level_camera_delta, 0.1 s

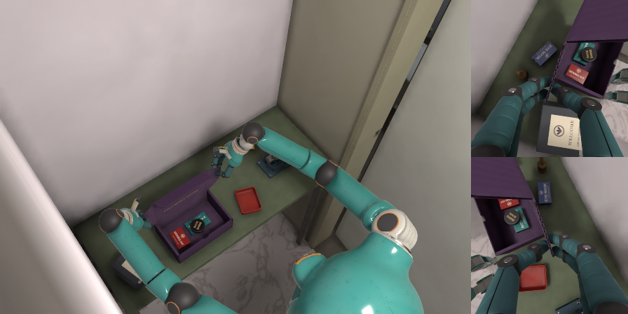R -22 1482 875, -49 87 -9, -27 -5 96, 0, tips 0 -8 144, 12 4 145, -12 9 146. L -264 1485 688, 22 87 43, 86 4 -50, 0, tips 0 9 144, 12 -3 145, -12 -8 146. Base. Camera 1660, 2 85 53, 100 -3 0

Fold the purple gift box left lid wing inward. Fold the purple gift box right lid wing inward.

R506500491503509503500t500522487i500484491m500482491 L506502492504491502501t500477486i500516491m500522489 B500500500
